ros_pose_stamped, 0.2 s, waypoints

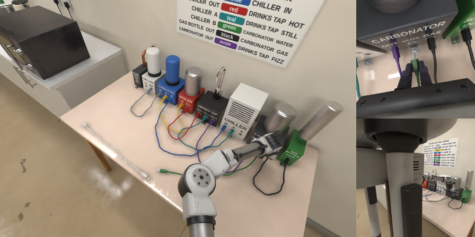R 941 74 69, 44 -2 -90, -2 -100 2, 18. Base. Camera 336 184 829, 55 35 -76, 57 -82 3
pose: {position: {x: 0.9411, y: 0.0737, z: 0.0688}, orientation: {x: 0.975, y: -0.009, z: 0.224, w: 0.010}}
gripper: {position: 0.0176}
base: {forward: 0.0000, left: 0.0000, turn_left: 0.000}

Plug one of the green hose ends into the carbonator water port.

pose: {position: {x: 0.9516, y: 0.0733, z: 0.0615}, orientation: {x: 0.974, y: -0.006, z: 0.225, w: 0.003}}
gripper: {position: 0.0000}
base: {forward: 0.0000, left: 0.0002, turn_left: 0.000}
